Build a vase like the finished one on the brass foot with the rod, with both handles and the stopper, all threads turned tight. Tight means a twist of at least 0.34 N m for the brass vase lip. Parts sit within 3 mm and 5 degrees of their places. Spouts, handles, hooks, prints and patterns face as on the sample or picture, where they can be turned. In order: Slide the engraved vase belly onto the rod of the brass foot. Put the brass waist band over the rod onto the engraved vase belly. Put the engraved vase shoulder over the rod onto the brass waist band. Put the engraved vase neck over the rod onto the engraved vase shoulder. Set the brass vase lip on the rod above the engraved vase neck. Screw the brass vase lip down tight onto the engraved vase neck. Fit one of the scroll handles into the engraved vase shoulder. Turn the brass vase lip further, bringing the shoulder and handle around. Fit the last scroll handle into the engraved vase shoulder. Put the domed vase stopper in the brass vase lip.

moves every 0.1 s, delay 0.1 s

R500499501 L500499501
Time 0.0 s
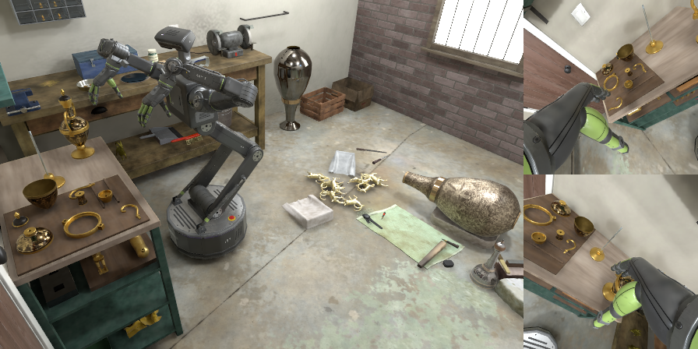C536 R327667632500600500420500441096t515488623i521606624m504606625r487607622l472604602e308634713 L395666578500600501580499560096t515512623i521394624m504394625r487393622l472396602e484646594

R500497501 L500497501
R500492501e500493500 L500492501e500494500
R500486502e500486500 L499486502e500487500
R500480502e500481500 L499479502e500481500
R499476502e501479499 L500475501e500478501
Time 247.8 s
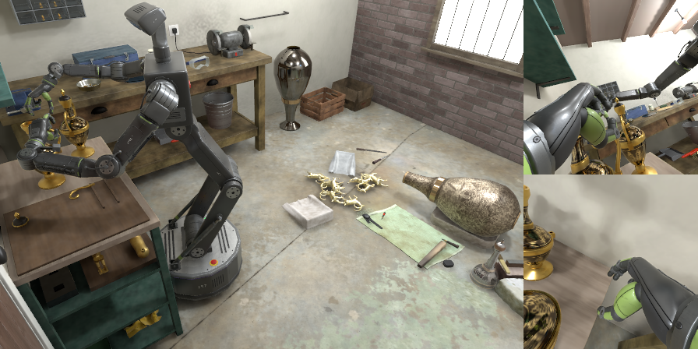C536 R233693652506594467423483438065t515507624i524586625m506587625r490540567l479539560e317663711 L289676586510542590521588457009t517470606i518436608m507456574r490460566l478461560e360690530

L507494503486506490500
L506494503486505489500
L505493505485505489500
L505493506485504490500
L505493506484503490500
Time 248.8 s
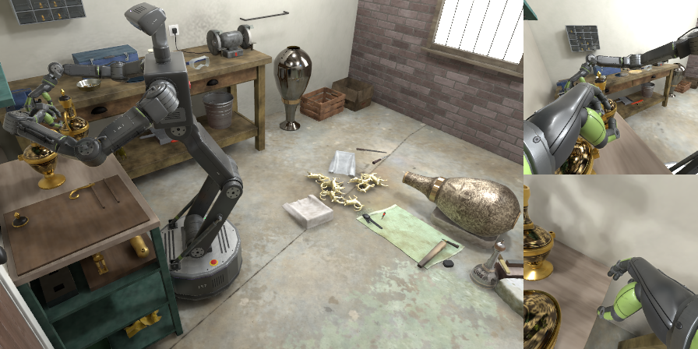C536 R233693652506594467423483438065t515507624i524586625m506587625r490540567l479539560e317663711 L294672591543574552539537416009t517470606i518436608m507456574r490460566l478461560e350670523

L502491511483496492500
L502492511483495493500
L502492511483494494500
L501492510483493495500
L500494508484492496500
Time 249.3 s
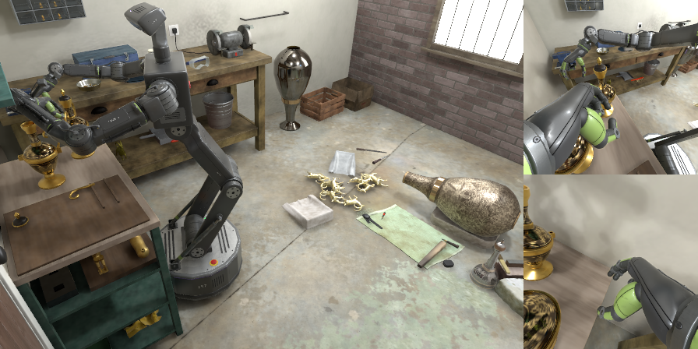C536 R233693652506594467423483438065t515507624i524586625m506587625r490540567l479539560e317663711 L294668596550581531549503413009t517470606i518436608m507456574r490460566l478461560e344658525

L499495507485491497500
L497495506485490497500
L496496505485489498500
L495497503486487499500
L495498502487487499500e496480505
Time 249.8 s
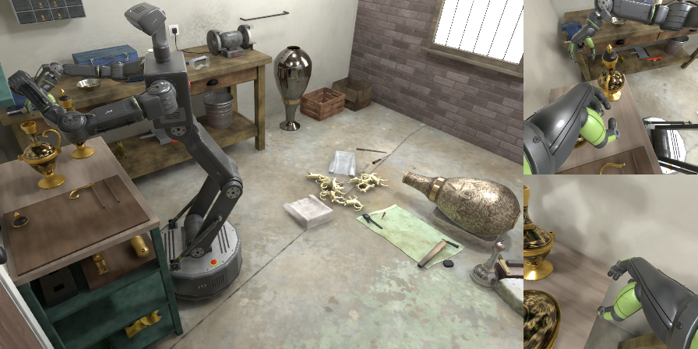C536 R233693652506594467423483438065t515507624i524586625m506587625r490540567l479539560e317663711 L292667599550585516564476427009t517470606i518436608m507456574r490460566l478461560e340648529

L494498501487486500500
L492498500488485501500
L491498498489485502500
L491498497489485503500
L490499496490484503500
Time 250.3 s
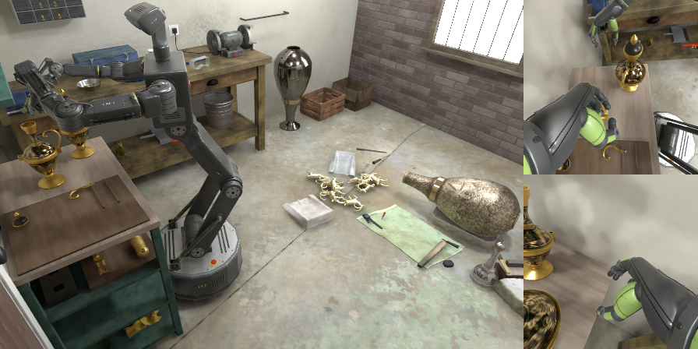C536 R233693652506594467423483438065t515507624i524586625m506587625r490540567l479539560e317663711 L287666599545589509581463454009t517470606i518436608m507456574r490460566l478461560e338639531

L489499495491484504500
L488499494491484505500
L487500493492484505500
L486499491493483506500
L486499490493483506500
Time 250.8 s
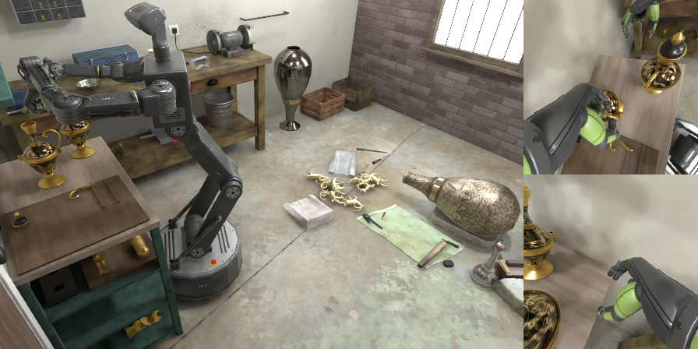C536 R233693652506594467423483438065t515507624i524586625m506587625r490540567l479539560e317663711 L279667596535593506593466487009t517470606i518436608m507456574r490460566l478461560e337633534

L486498490493484507500
L485498489494484508500
L485498488494484509500
L485497488495485509500
L485496488495485510500
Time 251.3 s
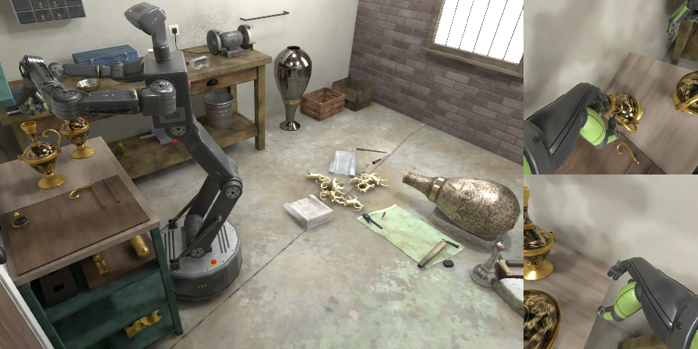C536 R233693652506594467423483438065t515507624i524586625m506587625r490540567l479539560e317663711 L270666590520598504596480519009t517470606i518436608m507456574r490460566l478461560e336629536

L485497487495485511500e499493505
L487501487495486511500
L489504488496488510500
L494503493498493506500
hold
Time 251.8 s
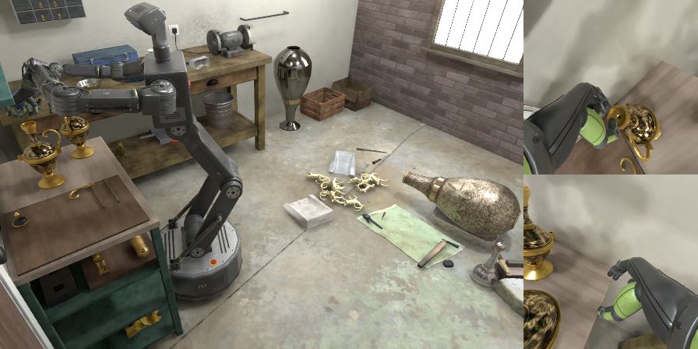C536 R233693652506594467423483438065t515507624i524586625m506587625r490540567l479539560e317663711 L261667584501600499590500543009t517470606i518436608m507456574r490460566l478461560e336627538

L501499499
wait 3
L502499498
hold
hold
L502499499
hold
hold
Lt501501501i500499502
Lt501507509i499491511m499499511
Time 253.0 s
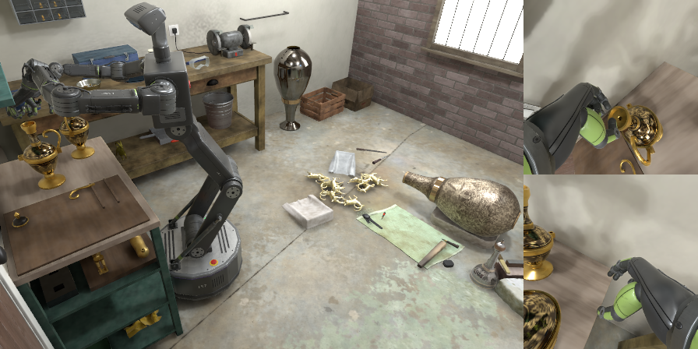C536 R233693652506594467423483438065t515507624i524586625m506587625r490540567l479539560e317663711 L261667584500600498590500544009t517470606i518436608m507456574r490460566l478461560e336628538

Lt501522517i501476517m498490532
Lt498534515i504465513m499463547
Lt499531508i504472505m501441538
Lt498521500i505486500m502454518
Lt498510499i504494499m501472502
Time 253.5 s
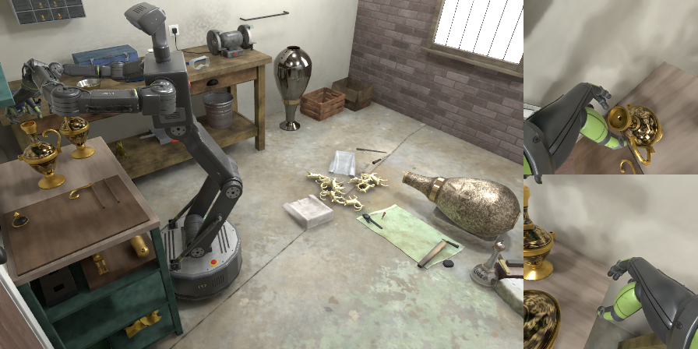C536 R233693652506594467423483438065t515507624i524586625m506587625r490540567l479539560e317663711 L261667584501600498590500544085t517505624i520399625m505412626r490460566l478461560e336628538

Li503496499m500489499
hold
Li500499500
L502502499t500489501i500516501m500512500
L502508499t500484501
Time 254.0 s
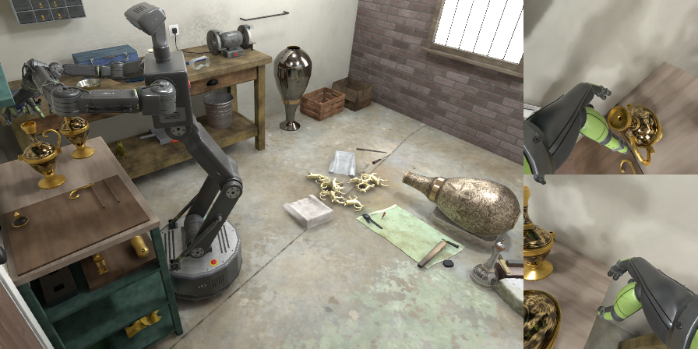C536 R233693652506594467423483438065t515507624i524586625m506587625r490540567l479539560e317663711 L261667584500600498590500544096t515511623i524394624m506394625r490460566l478461560e336628538

L502513499501499501500m500512500
L501514499t500494500i500499500m500502500
L501510499500500500500t501483500i499508501m500510500r500500498l501499498
L502504499t500499500i500501500m500503500r500501500l501500500
Lt500503500r500500501
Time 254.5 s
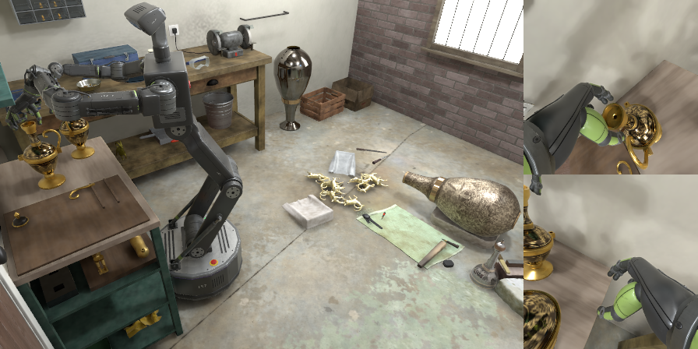C536 R233693652506594467423483438065t515507624i524586625m506587625r490540567l479539560e317663711 L261673584500600499590500544063t515489625i523413626m506411625r490460565l479461559e336631537

L502499499r500500501l500500501
Lt500496500i500505500m500505500
Lt500496500m500505500
Lt500496500m500505500
Lt500496500i500505500m500505500
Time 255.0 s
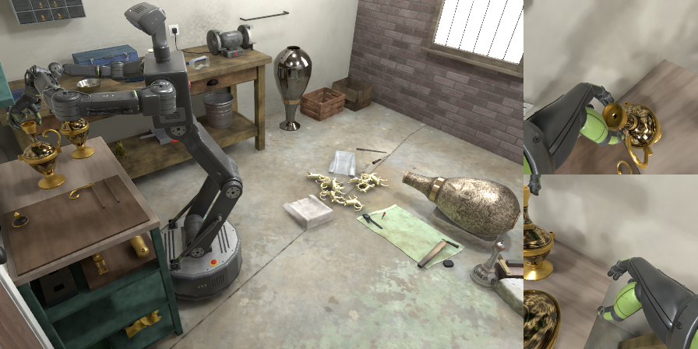C536 R233693652506594467423483438065t515507624i524586625m506587625r490540567l479539560e317663711 L261674584500600499590500544061t515491625i524416625m506415625r490460566l479461560e336631537

Li500505500m500505500
Lt500496500i500505500m500505500
Lt500496500i500505500m500505500
Lt500496500i500501500m500505500
Lt500499500m500501500
Lt501486498i499507499m500506498r500500499l500500499
Lt502473495i499514498m500512497r500500497l501500497
Lt503465491i498519497m500517495
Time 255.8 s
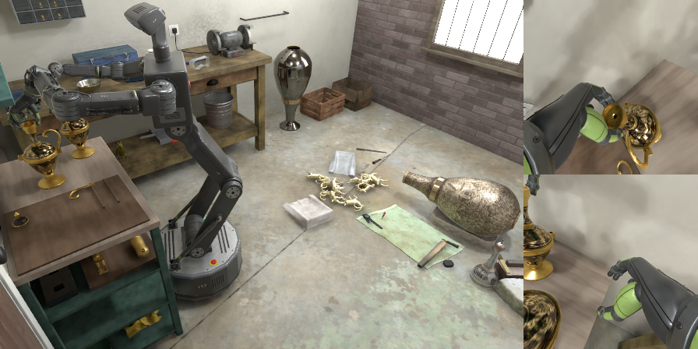C536 R233693652506594467423483438065t515507624i524586625m506587625r490540567l479539560e317663711 L261674584500600499590500544050t515486625i524421625m506421625r490460566l478461559e336631537

L502499499500502500500t502466491r500500497l501499497
L501499499500507500500t502464490i498520496m500519495r500500497l501500497
L501499499500517500500l500500498
L502499499500529500500r500500497l500500498
L502499500501536500500t498464489l500500498e510505479
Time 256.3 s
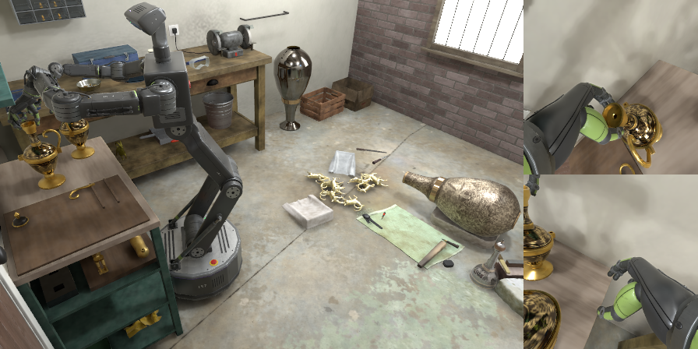C536 R233693652506594467423483438065t515507624i524586625m506587625r490540567l479539560e317663711 L261674583500600498594500533047t519485625i523422626m506424625r490460561l479461555e337632534

L502499501500539500500t494464489m500516495r500499497l500499498
L501499499500539501500
L501499499500540501500t491464489r500499498l500499498
L501499498500540500500
L501499498500540500500t489464489m501515495r500499499l500499499
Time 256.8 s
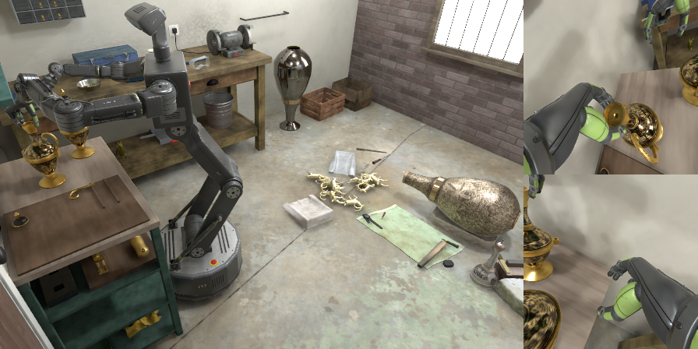C536 R233693652506594467423483438065t515507624i524586625m506587625r490540567l479539560e317663711 L261674584500600499594499466046t523484624i522422626m505425625r490459558l478459552e341636525

L501499499500540501500
L502499500500540501500
L502499500500540500500t491464489i500520496r499499499
L502499500500540500500
L503499500500532501500
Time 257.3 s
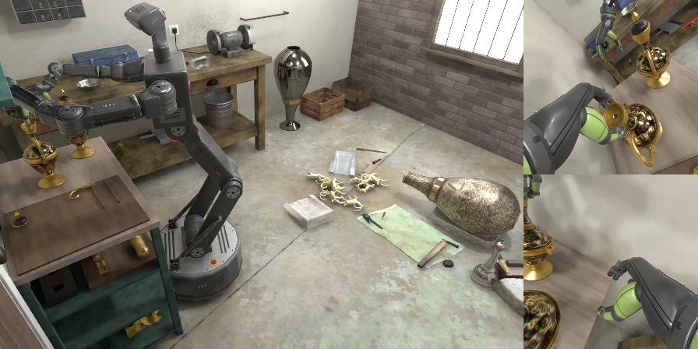C536 R233693652506594467423483438065t515507624i524586625m506587625r490540567l479539560e317663711 L261674584501600499549499413047t518485624i523422626m505424625r490458557l478459551e338641532

L503499500500517501500
hold
hold
Lt500465490m500519494
hold
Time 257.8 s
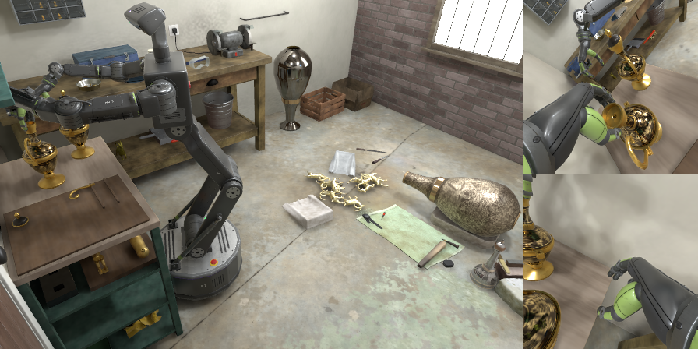C536 R233693652506594467423483438065t515507624i524586625m506587625r490540567l479539560e317663711 L261674584500600499523499403047t512484624i524423626m506422625r489458556l478458551e334640540

Lt500473494i499515497m500514496
Lt499491499i500505499m500505499
Lt500501500i500499500m500499500
Lt499503500i500497500m500497500
Lt499505499i500495500m500495500
Lt501512500i500488500m500488500r500500503l500501501
Lt502509500i499489500m500488500r500501504l501502505
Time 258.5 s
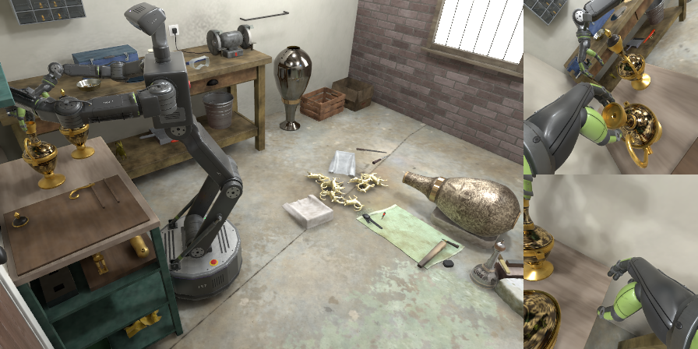C536 R233693652506594467423483438065t515507624i524586625m506587625r490540567l479539560e317663711 L261674584500600499522499402056t512489624i524418626m506418625r489458556l478458551e334640540

Lt502505501i499496500m501496500r500502507l500501504
Lt501500500r500500504l500501503
Lt501499500r500499503l500500502
L502498499t501499500r500500502
Lr500500502l501500502
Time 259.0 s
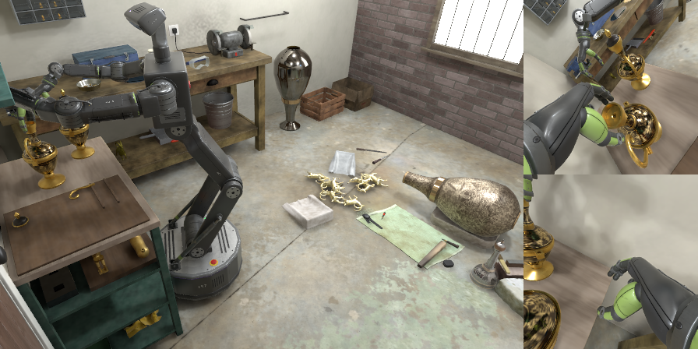C536 R233693652506594467423483438065t515507624i524586625m506587625r490540567l479539560e317663711 L261674584500600499522499402069t514495624i524411626m507411626r490458563l478460556e334640540

hold
L504499500r500500501l501500502
L513497502r500501501e504501488
L524496503500499500500e511504475
L534498500500494500500r500501501l500501501
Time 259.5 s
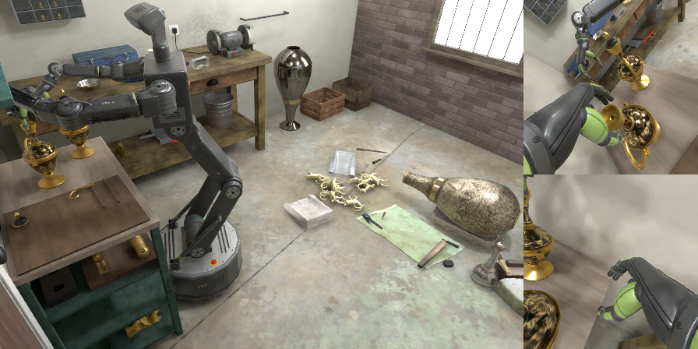C536 R233693652506594467423483438065t515507624i524586625m506587625r490540567l479539560e317663711 L264673585500600499522499402069t515495625i524411626m507411626r490459565l479460559e335640538

L540501497500489500500
L541508488501486500500
L539517478501484500500
L533527472501482499500
L527536473500481499500e535514468
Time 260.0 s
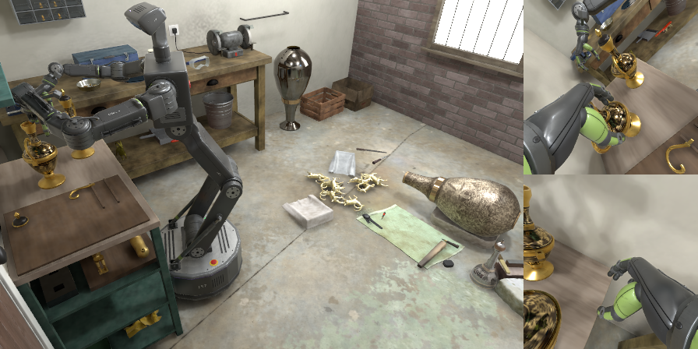C536 R233693652506594467423483438065t515507624i524586625m506587625r490540567l479539560e317663711 L283678578500600499544499410069t515495625i524411626m507411626r490460566l478461560e350646515

L518530482500486500500
L508512493500494500500
L502501499
hold
hold
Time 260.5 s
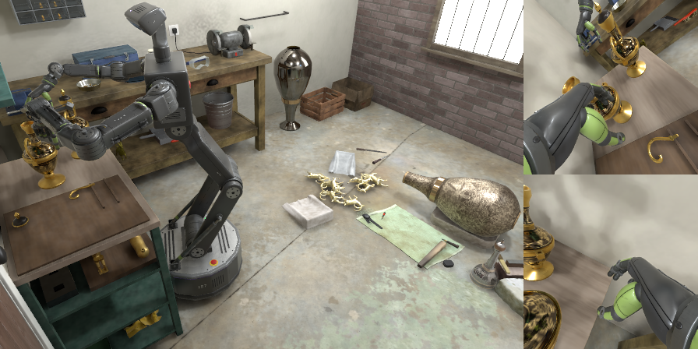C536 R233693652506594467423483438065t515507624i524586625m506587625r490540567l479539560e317663711 L289688572500600499559499419069t515495625i524411626m507411626r490460566l478461560e361650505

hold
hold
Lt500502500i499497500m499507498
Lt500507500i496491500m498527488
Lt500513499i493486499m499539470
